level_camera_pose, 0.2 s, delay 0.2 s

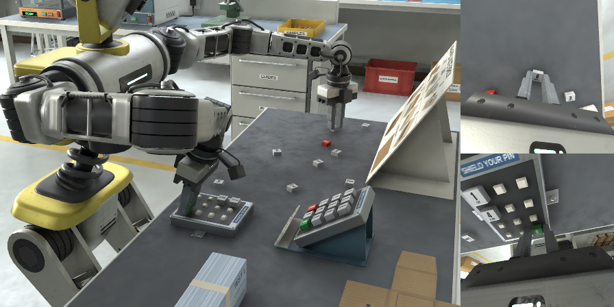R -92 547 960, -28 95 11, -38 0 -93, 25. L 301 568 1460, 0 100 -1, 86 0 51, 20. Base. Camera 588, 0 41 91, 100 1 0
R477637490472595511462500407025 L575642615500600499586500551020 B500500500

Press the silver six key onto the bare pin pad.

R477631489473596511462500407060 L574639614500600500587500549000
